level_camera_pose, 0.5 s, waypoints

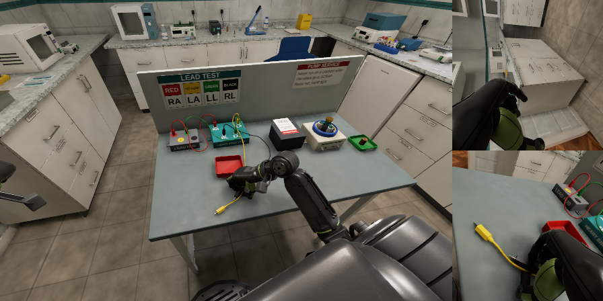R 49 561 331, -12 98 -16, -82 -1 57, 14, tips 17 26 106, 17 68 107, 6 44 74, -10 40 66, -22 39 60. L -548 355 208, -69 71 -13, 18 0 -98, 47, tips 15 -4 123, 15 -89 124, 6 -43 74, -10 -40 66, -22 -39 59. Base. Camera 557, 0 71 70, 100 0 0
R512640333488598484418499557014t500500500i500500500m500500500r500500500l500500500 L363589302431571487518500402047t500500500i500500500m500500500r500500500l500500500 B500500500

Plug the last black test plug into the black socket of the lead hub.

R512643332488598484418499557007t500504500i500494500l501500499
